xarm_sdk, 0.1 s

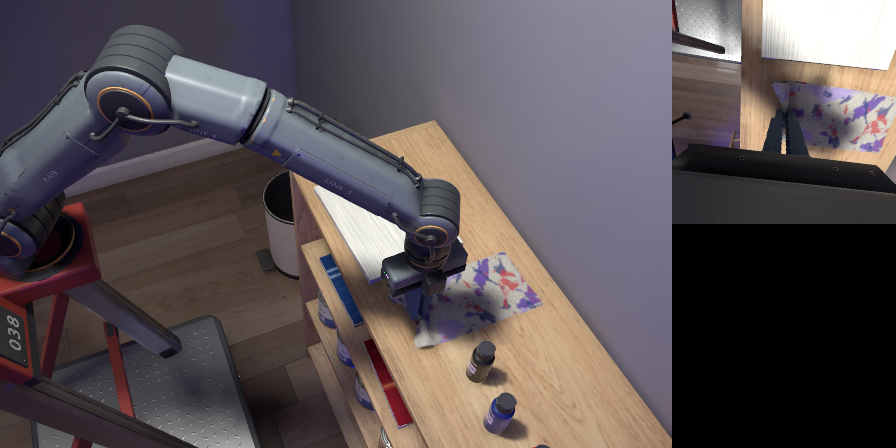R 621 -344 976, 2 0 -100, 100 0 2, 7. Camera 290 -783 1914, 23 57 -79, 93 -38 0
arm.set_servo_cartesian([621.1, -343.7, 975.7, 179.0, 0.3, 89.9])
arm.set_gripper_position(46)

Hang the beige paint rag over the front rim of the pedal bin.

arm.set_servo_cartesian([622.1, -343.3, 1020.7, 174.0, 0.4, 90.1])
arm.set_gripper_position(36)
